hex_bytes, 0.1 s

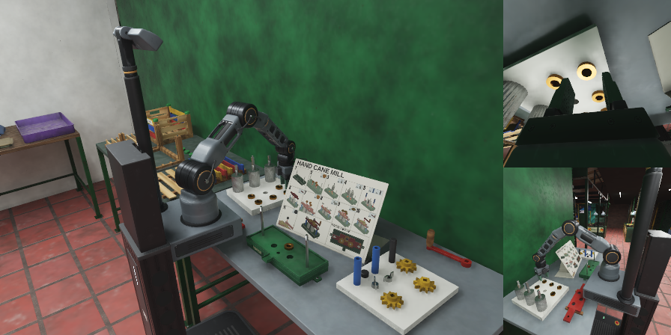R 108 836 1693, -1 100 -1, 30 -1 -95, 47. Base. Camera 918, -3 40 92, 100 7 0

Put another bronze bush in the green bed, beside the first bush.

80C7FA8718008008007FB800800800
